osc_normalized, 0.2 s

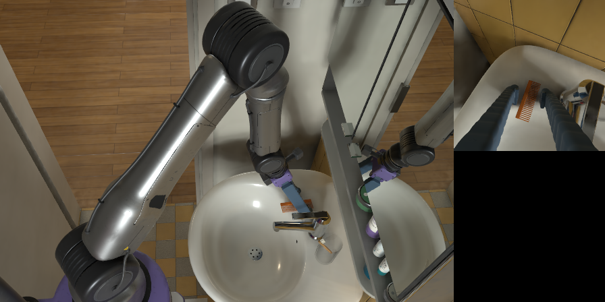R 359 -567 31, 13 -38 -91, -95 -32 0, 56. Camera -374 -229 1383, 58 -7 -81, -8 -100 3

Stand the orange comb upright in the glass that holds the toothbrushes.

[-0.008, 0.102, 0.026, -0.059, -0.003, -0.145, 0.41]
